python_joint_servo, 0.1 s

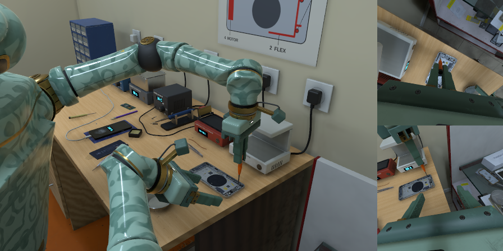R joints 100 20 -89 123 56 -95 -72, 555 43 83, 73 38 -56, 46 -89 1, 80. L joints 126 22 -108 70 -103 103 -27, 651 153 95, 0 0 -100, -63 -78 0, 10. Torso joints 143. Base. Camera 520 -506 529, 0 89 -46, 100 -1 -2
right.servo_j([1.750, 0.357, -1.560, 2.148, 0.974, -1.653, -1.265])
right.gripper.move(0.080)
left.servo_j([2.207, 0.388, -1.890, 1.222, -1.799, 1.791, -0.466])
left.gripper.move(0.010)
torso.move(0.143)
base.move(0.000, 0.000, 0.000)

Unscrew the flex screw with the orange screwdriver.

left.servo_j([2.219, 0.386, -1.913, 1.221, -1.774, 1.773, -0.955])
left.gripper.move(0.000)
